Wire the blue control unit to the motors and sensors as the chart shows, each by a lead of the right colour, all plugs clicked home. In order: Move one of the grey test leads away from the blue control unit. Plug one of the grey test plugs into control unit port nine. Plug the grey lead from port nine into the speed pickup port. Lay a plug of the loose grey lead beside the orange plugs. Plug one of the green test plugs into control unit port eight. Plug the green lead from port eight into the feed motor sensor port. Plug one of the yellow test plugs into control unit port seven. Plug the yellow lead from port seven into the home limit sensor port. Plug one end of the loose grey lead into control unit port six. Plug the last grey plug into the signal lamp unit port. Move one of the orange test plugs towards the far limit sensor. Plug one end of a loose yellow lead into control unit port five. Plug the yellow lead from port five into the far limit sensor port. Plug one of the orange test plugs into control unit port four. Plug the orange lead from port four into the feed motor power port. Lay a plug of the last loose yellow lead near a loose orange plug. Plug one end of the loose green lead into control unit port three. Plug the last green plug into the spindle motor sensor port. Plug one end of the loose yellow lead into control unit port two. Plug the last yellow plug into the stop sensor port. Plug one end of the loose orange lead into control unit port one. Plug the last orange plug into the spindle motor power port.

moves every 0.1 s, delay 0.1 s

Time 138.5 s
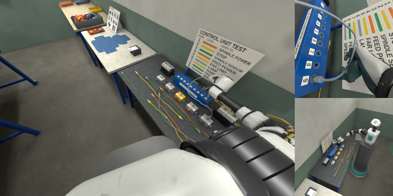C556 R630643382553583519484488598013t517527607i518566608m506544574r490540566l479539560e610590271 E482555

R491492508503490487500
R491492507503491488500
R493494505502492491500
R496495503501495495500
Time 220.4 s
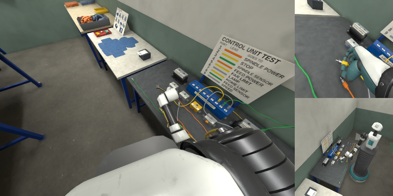C556 R540666373485598513546495589003t518534606i522559607m506545562r490544556l478542551e548630266 E482555

R504491502498492483500
R504491502499493482500
R504491502499493482500
R504491502498493482500
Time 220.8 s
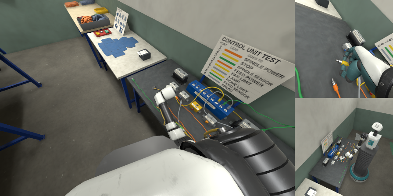C556 R543663374506599511535488593003t518534606i522559607m506545562r490544556l478542551e544630268 E482555

R504491501498493483500
R504491501499493483500
R504492501499493483500
R505492502498493482500
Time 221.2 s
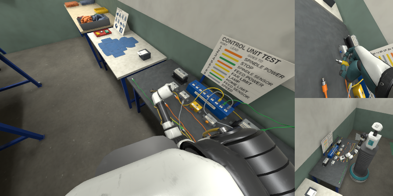C556 R546659375532594510520483596003t518534606i522559607m506545562r490544556l478542551e539630269 E482555

R505492501498492482500
R504492501499492483500
R504493501499493483500
R505493501498493482500t503510496i499489493
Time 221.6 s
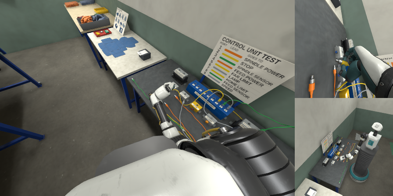C556 R549656376554583512505482598003t518534606i522559607m506545562r490544556l478542551e537630269 E482555

R505492501498493482500
R505493501499493483500
R505493501499493483500
R506493500498492482500
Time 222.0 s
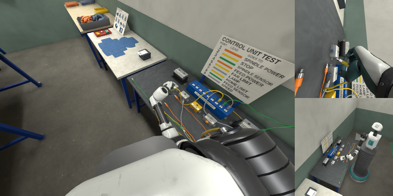C556 R553653377572567517491486599004t520533606i519558607m506545562r490544556l478542551e537630268 E482555

R506493500498492483500
R506493500499493483500
R506493501499493482500
R506494501498493483500
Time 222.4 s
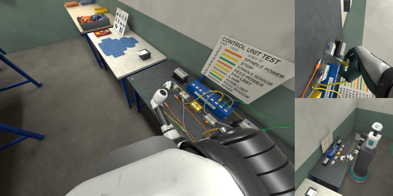C556 R556650378585547524477493597004t520533606i519558607m506545562r490544556l478542551e539630266 E482555

R505494500499494485500
R504495500499495488500
R502497500499497493500
hold
